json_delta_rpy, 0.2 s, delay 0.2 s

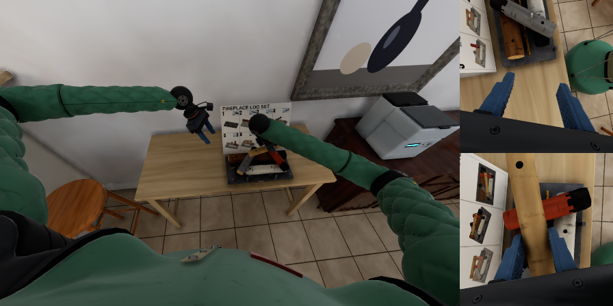R 689 -111 975, 23 -40 -89, -87 -50 0, 32. L 631 185 1064, -6 -46 -88, -99 14 0, 57. Base. Head 9 52. Camera 139 13 1604, 60 10 -79, 16 -99 0

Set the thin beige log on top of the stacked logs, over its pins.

{"right": {"position": {"x": -2.9, "y": 5.7, "z": -16.2}, "rotation": {"roll": -0.1, "pitch": 0.1, "yaw": 0.0}, "grip": 0.00}}
